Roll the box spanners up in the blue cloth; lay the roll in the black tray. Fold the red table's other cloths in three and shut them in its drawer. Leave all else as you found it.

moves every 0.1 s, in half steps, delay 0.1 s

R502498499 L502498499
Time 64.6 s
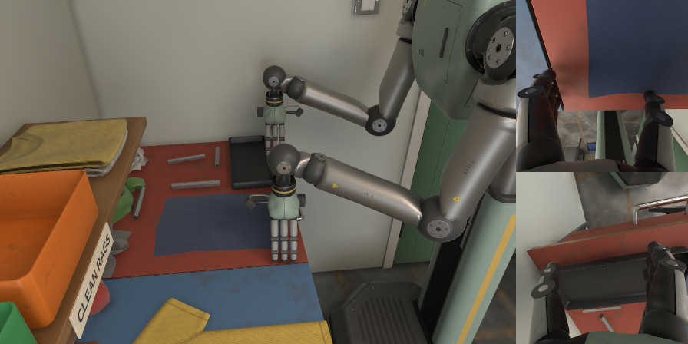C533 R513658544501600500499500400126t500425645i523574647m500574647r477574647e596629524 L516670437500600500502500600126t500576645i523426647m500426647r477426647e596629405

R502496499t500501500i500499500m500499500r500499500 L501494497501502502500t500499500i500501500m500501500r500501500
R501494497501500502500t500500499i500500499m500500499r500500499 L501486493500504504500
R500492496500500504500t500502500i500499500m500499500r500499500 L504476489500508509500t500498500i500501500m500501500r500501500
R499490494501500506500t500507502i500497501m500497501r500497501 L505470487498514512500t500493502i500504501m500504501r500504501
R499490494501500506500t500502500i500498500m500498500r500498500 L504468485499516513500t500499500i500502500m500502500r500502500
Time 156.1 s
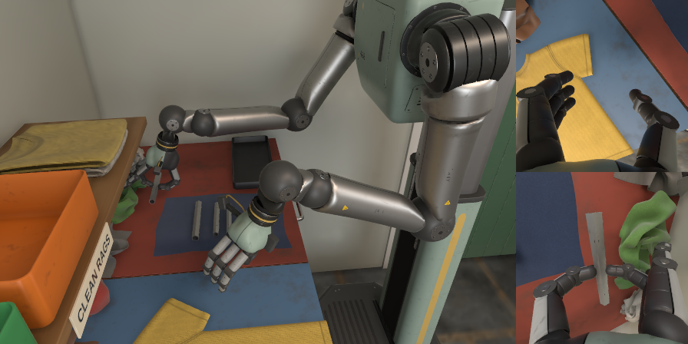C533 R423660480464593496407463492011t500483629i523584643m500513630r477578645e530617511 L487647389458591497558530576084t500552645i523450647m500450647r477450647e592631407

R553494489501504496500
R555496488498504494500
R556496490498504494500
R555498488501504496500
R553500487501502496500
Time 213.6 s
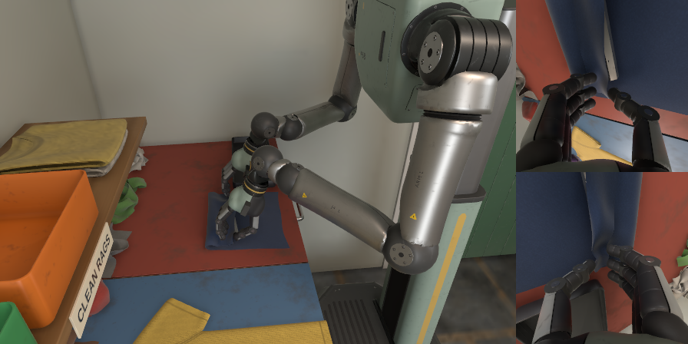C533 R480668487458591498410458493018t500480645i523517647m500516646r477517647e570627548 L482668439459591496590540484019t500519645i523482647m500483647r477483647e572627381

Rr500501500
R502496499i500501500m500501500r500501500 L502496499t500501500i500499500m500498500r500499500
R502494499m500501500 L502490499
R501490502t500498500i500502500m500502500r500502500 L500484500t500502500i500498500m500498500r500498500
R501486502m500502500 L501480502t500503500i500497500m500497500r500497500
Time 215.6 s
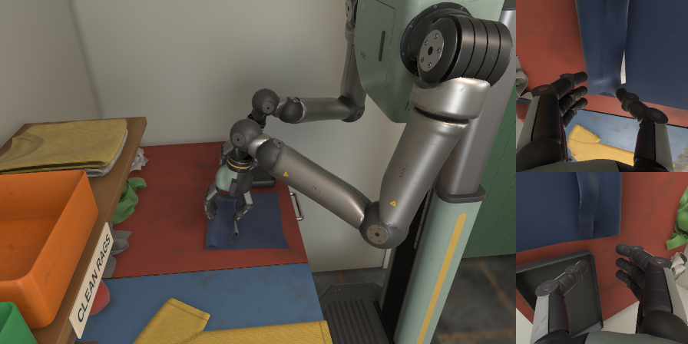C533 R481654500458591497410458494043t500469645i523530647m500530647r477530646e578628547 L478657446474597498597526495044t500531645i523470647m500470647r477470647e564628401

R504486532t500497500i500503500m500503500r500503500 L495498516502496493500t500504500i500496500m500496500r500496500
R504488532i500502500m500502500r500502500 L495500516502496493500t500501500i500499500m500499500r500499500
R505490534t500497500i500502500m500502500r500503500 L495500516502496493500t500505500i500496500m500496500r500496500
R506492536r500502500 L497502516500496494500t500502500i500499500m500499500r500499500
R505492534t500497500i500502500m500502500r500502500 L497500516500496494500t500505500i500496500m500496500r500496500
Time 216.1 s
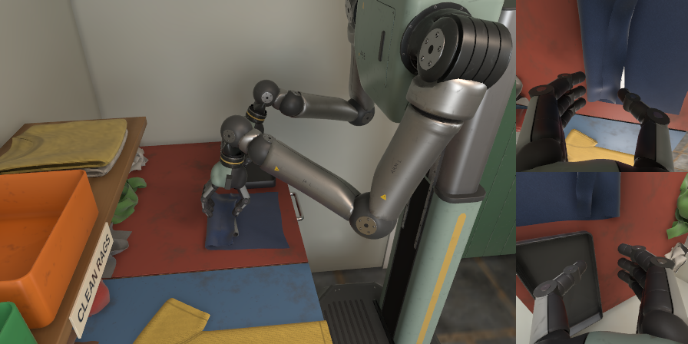C533 R481652510458591497410458494048t500466645i523532647m500532647r477533646e585629540 L476657451481598498598519499051t500535645i523466647m500466647r477466647e560627407

R505494534 L495502516502496493500t500501500i500499500m500499500r500499500
R506496536t500498500i500502500m500502500r500502500 L495502516502496493500t500504500i500496500m500496500r500496500
R506496536t500498500i500502500m500502500 L497500516501498496500t500501500i500499500m500499500r500499500
R506496536t500498500i500502500m500502500r500502500 L497500516503498495500t500505500i500496500m500496500r500496500
R508496535t500498500i500502500m500502500r500502500 L497502516502496493500t500502500i500499500m500499500r500499500
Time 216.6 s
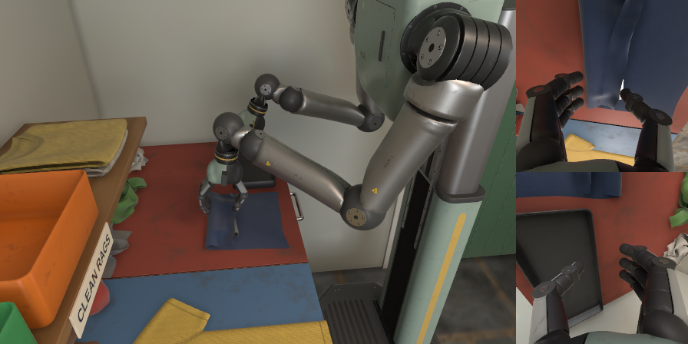C533 R482651519458591496410458494053t500464645i523534647m500534647r477535646e589629532 L475658455486599498599514502056t500538645i523464647m500464647r477464647e556626411

R507496534t500498500i500502500m500502500r500502500 L495502516500496494500t500505500i500496500m500496500r500495500
R507498534t500498500i500502500m500502500r500502500 L495500516500496494500t500502500i500498500m500498500r500498500
R506498532t500498500i500502500m500502500 L496500514502496493500t500505500i500495500m500495500r500495500
R504496526 L497500511503496495500t500507500i500493500m500493500r500493500
Lt500510500i500490500m500490500r500490500
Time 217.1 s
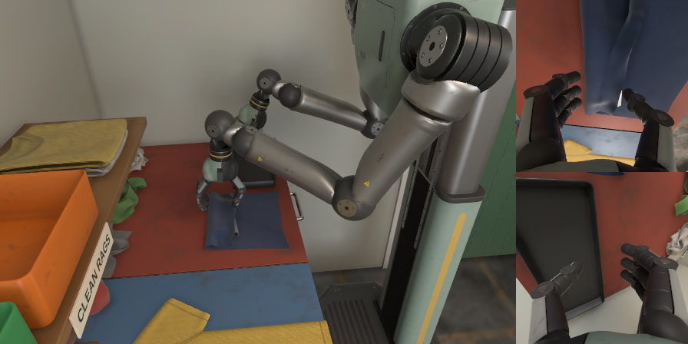C533 R484650528458590496410457494057t500462645i523537647m500537647r477537646e591630520 L473659460493600499600507506067t500543645i523458647m500458647r477458647e552624418

Lt500512500i500489500m500489500r500489500e492498494
R503500501t500499500i500501500m500501500r500501500 Lt500502499i500499499m500499499r500499499
R503498508 L501498502499500498500t500502499i500499499m500499499r500499499
R504498511 L500500506t500503500i500497500m500497500r500497500
R503498509 Lt500508500i500491500m500491500r500492500
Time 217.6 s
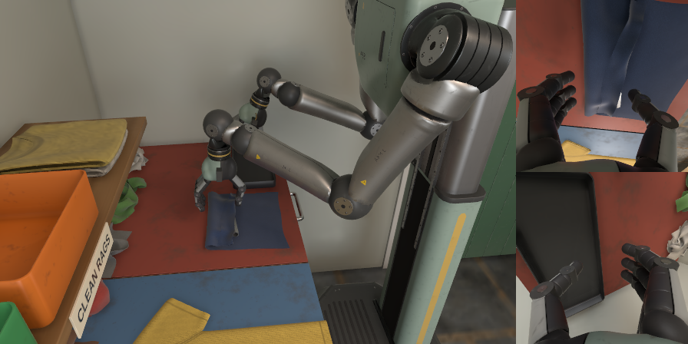C533 R484650530458590497410457494059t500461645i523538647m500538647r477537646e590630519 L473658461494600499600506507081t500550645i523452646m500452646r477452646e551623417

Lt500509500i500491500m500491500r500491500
hold
hold
hold
R502498499
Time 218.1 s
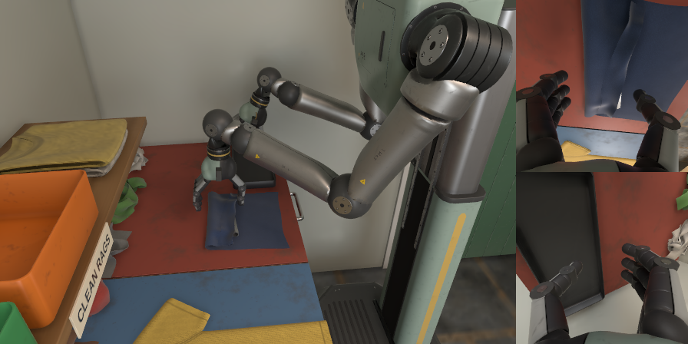C533 R484650531458591497410457494059t500461645i523538647m500538647r477537646e590630518 L473659461494600499600506507099t500559645i523442647m500442647r477442647e551623418

L502502499r500501500
L502506499
L501510497501498497500t500499500i500501500m500501500
L499514498501498496500r500501500
L500514500501500496500e492496501
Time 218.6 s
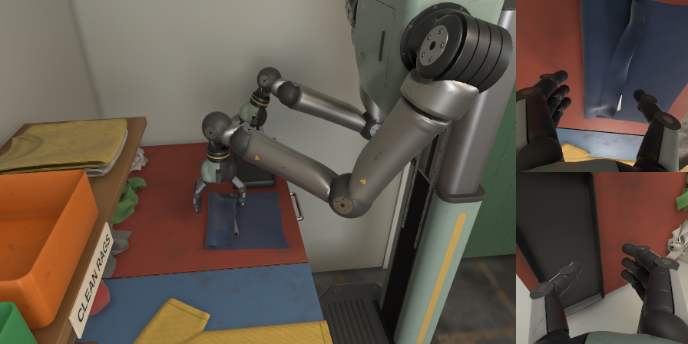C533 R484650531458591497410457494059t500461645i523538647m500538647r477537646e590630518 L473661461496600499600504508099t500559645i523443647m500443647r477443646e551623418

Le490496495
L501500497
L501500497t500498500i500502500m500502500r500502500e492496494
L501510497t500497500
L499516498501500497500t500492501i500505501m500505501r500505501
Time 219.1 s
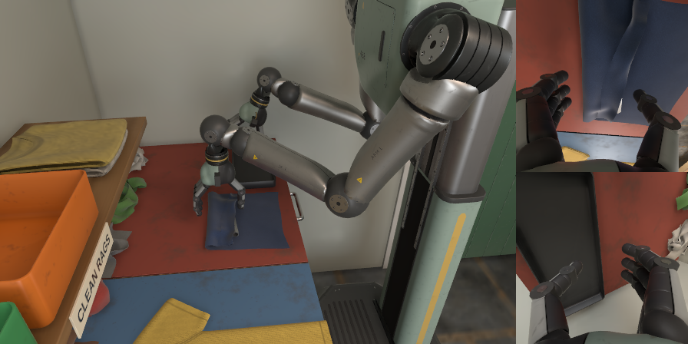C533 R484650531458590497410457494059t500461645i523538647m500538647r477537646e590630518 L472663461497600500600503507096t500558645i523444646m500444646r477444646e549622417

Lt500499500i500501500m500501500r500501500
Lt500501500e491496499
L502500499i500500499m500499500
L502508499499500498500t500501500
L502516499
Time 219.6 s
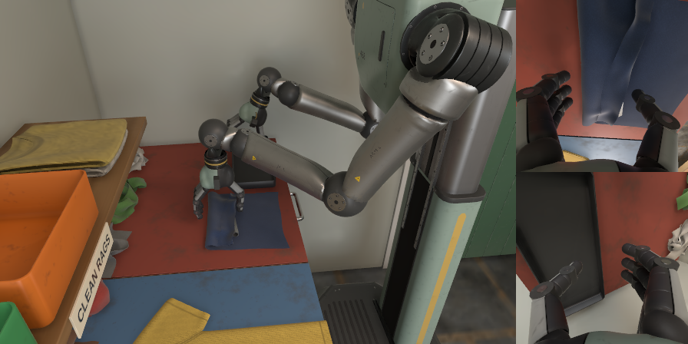C533 R484650531458591497410458494059t500461645i523538647m500538647r477537646e590630518 L472665461499600500600501507093t500556645i523446646m500445647r477446647e548622418

L500512500501500497500m500501500e494496506
Li500500501e488494502
hold
L501504497t500499500i500501501r500501500
L503512497i500501500m500501500
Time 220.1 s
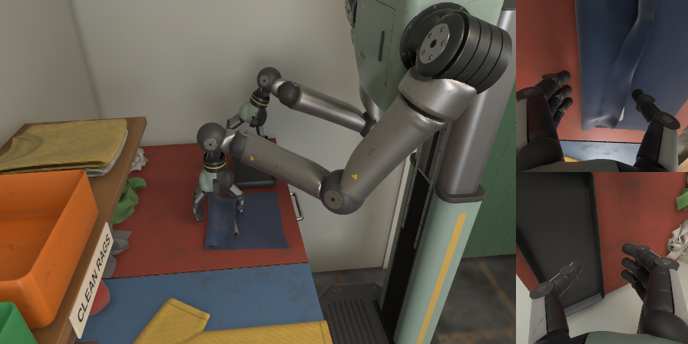C533 R484650531458591497410458494059t500461645i523538647m500538647r477537646e590630518 L472667461500600501600500507093t500556645i523446647m500446647r477445646e547621419

L504514499e494496506
Le487492504
L499500498
Le484492503
Lt500499500r500501500
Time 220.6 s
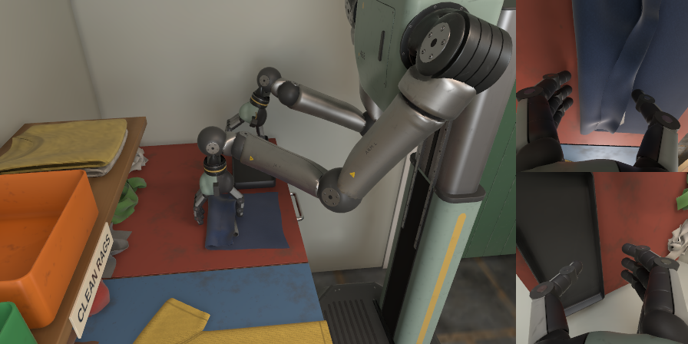C533 R484650531458591497410457494059t500461645i523538647m500538647r477537646e590630518 L472670461500600501600499507092t500556645i523447647m500446647r477446646e546620419

L502504499499500498500t500497500i500501500m500501500r500502500
L504512499t500499500i500500499r500501500
Li500499500
L502502499i500499500
hold
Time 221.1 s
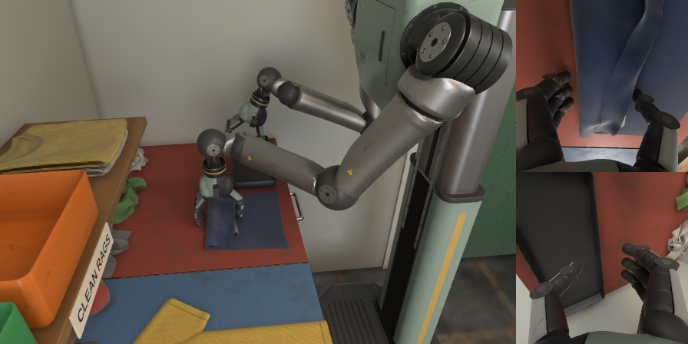C533 R484650531458591497410457494059t500461645i523538647m500538647r477537646e590630518 L472672461501600500600499507090t500555645i523447646m500447647r477447646e544619420

hold
Lt500499500i500502500m500501500r500502500
L499498498t500498500
Lt500491500i500505500m500504500r500505500
Lt500497500i500503500m500503500r500503500
Lt500497500i500505500m500505500r500505500
L500496500501500502500t500504500i500505500m500505500r500506500
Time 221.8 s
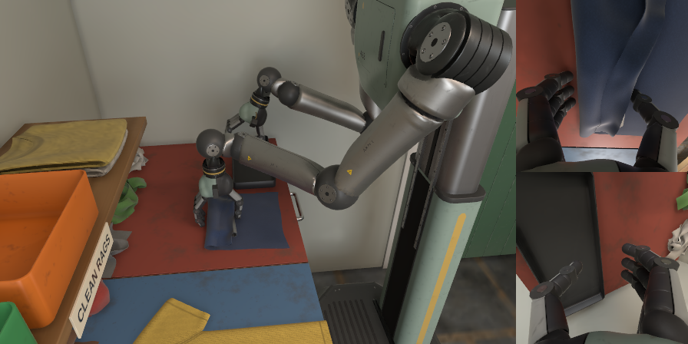C533 R484650531458591497410457494059t500461645i523538647m500538647r477537646e590630518 L472672461501600500600499507083t500551645i523450646m500450647r477451646e544619421

Li500505500m500505500
Li500505500m500505500r500505500
L501500497i500505500m500505500r500504500
Li500505500m500505500r500505500
Li500505500m500505500r500505500
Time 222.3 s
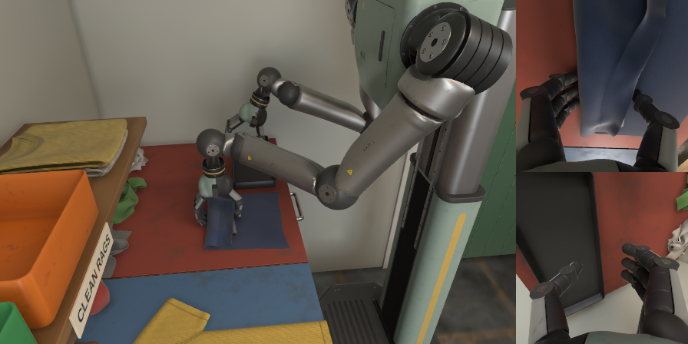C533 R484650531458591497410457494059t500461645i523538647m500538647r477537646e590630518 L471672461501600501600499507079t500554645i523458646m500458647r477459646e544619421

Lt500493500i500502500m500501500r500502500
Lt500485500i500504500m500504500r500504500
Lt500494500i500502500m500502500r500502500
Lt500495500
Lt500495500i500504500m500504500r500504500
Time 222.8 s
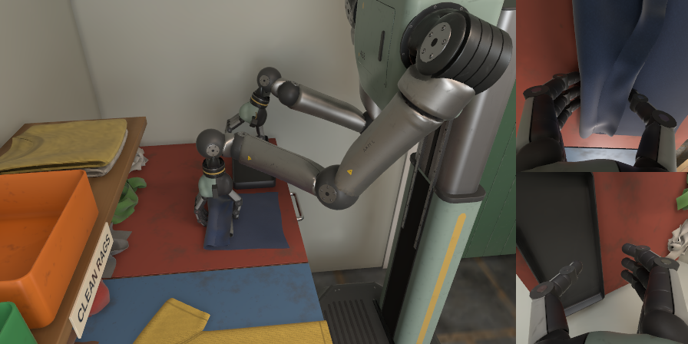C533 R484650531458591497410457494059t500461645i523538647m500538647r477537646e590630518 L471672461501600501600499507068t500547645i523461646m500461647r477461646e544619421

hold
hold
L504498499r500504500
Li500503500m500503500
L504498499
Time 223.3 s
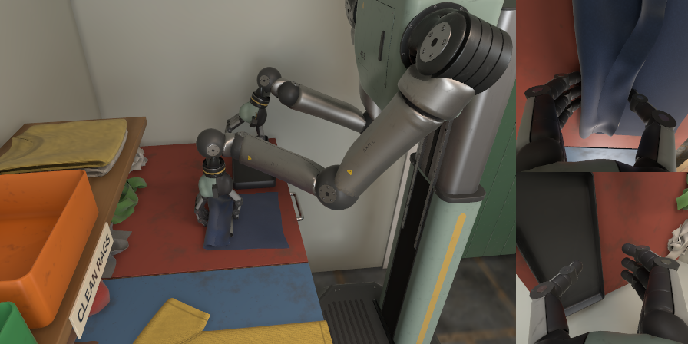C533 R484650531458591497410457494059t500461645i523538647m500538647r477537646e590630518 L471672461501600501600499507066t500546645i523463647m500463647r477463647e544619421

Lt500494500
Li500503500
hold
Lm500503499
Lt500495499
hold
Lr500504500
Lt500494500i500504500m500503500
hold
Lt500494500
L504498499499500503500
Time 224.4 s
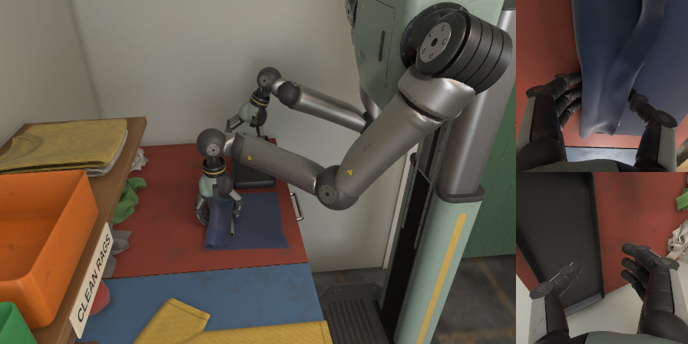C533 R484650531458591497410457494059t500461645i523538647m500538647r477537646e590630518 L472671461501600501600499507064t500545645i523464647m500464646r477464647e544619421

L504496499498500507500
L504494499499500511500
L503492497500500513500
L503492497499502515500t500494500m500503500r500503500
L504492499497502518500i500504499r500504499
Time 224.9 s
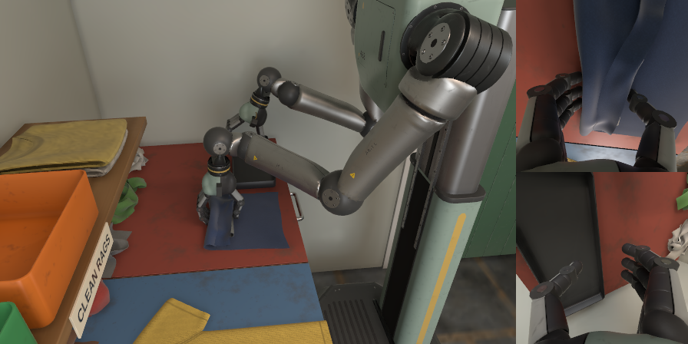C533 R484650531458591497410457494059t500461645i523538647m500538647r477537646e590630518 L472670461493600499599507507062t500545645i523465647m500465646r477465647e546621418

L504492499499500517500t500494499
L504492499499500515500t500494499m500503499
L504492499499500515500t500494500i500503500m500503500r500503500
L504492499499500517500t500494500i500503500m500503500r500503500
L504492499499500517500t500495500i500504500m500503500r500503500
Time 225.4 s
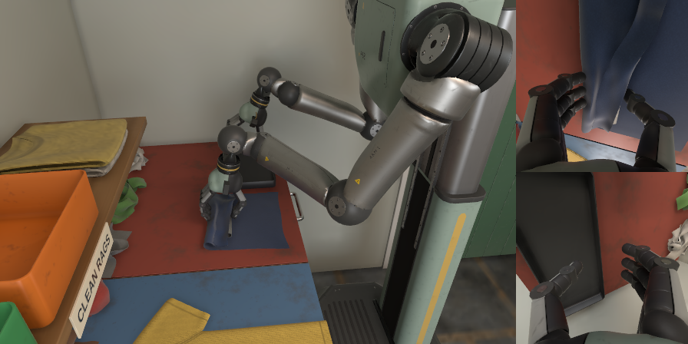C533 R484650531458591497410458494059t500461645i523538647m500538647r477537646e590630518 L472669461478597498597523507053t500540645i523469646m500469646r477469646e549623412

L506492500499500517500t500495500i500504500m500503500r500504500
L506492500499500515500t500495500i500504500m500503500r500504500
L506494500499500515500i500503500m500504500r500504500
L504494499499500517500t500495499i500503500m500504500r500503500
L504496499499500511500t500495499i500503500m500504500r500503500
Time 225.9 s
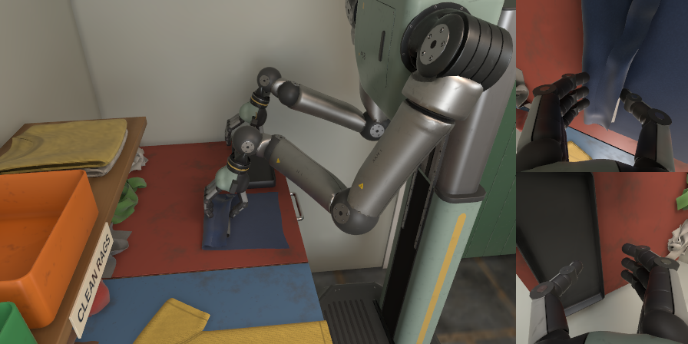C533 R484650531458591497410457494059t500461645i523538647m500538647r477537646e590630518 L473667461463593497593537506044t500535645i523474646m500473646r477474646e551624406

Li500503500r500503500
Lt500496500i500503500m500503500r500503500
Lt500496500i500503500r500503500
Lt500496500i500503500m500502500
Lt500496500i500503500m500503500r500503500
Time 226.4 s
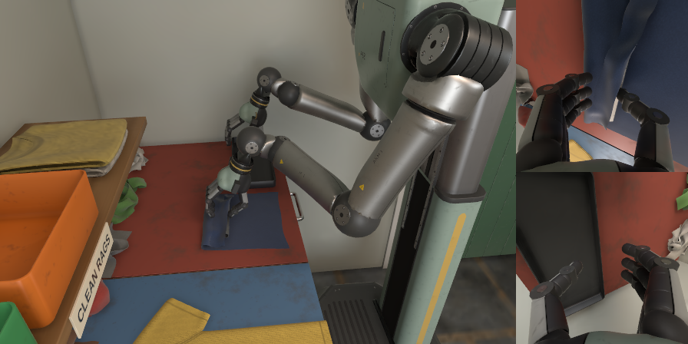C533 R484650531458591497410458494059t500461645i523538647m500538647r477537646e590630518 L473667461460592497591540506035t500530644i523478646m500477646r477478646e551624404

Li500503500
Lt500496500i500503500m500503500r500503500
R504498494t500501500i500499500m500499500r500499500 L506496498t500497500i500501500m500501500r500501500
R513500487501498497500 L509492497t500501500i500496500m500496500r500496500
R520502479503496495500r500500501 L515486493i500493500m500493500r500493500
R525502473503494491500t500505500i500497500m500497500r500498500 L522478489501500496500t500506501i500489501m500490501r500489501
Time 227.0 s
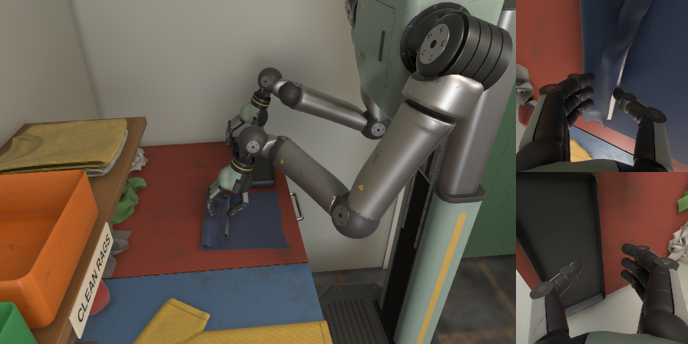C533 R485650529459591497409459493058t500461645i523537647m500537647r477537646e591630520 L474666461460592497591540506030t500526644i523479646m500479646r477479646e551624403

R529504465503494489500t500501500i500498500m500498500r500499500 L526474483501500491500t500502501i500495501m500496501r500495501
R529504459503494489500t500504500i500496500m500496500r500495500 L528472476502500487500t500503500i500496500m500496500r500496500
R530506452503492489500t500505500r500497500 L532476470501498485500t500501500i500499500m500499500r500499500
R530508450503492489500t500501500i500499500m500499500r500499500 L537482467502494487500t500500499
R529510446503492489500t500503500i500496500m500496500r500497500 L541490465503490489500t500498500i500502500m500502500r500501500
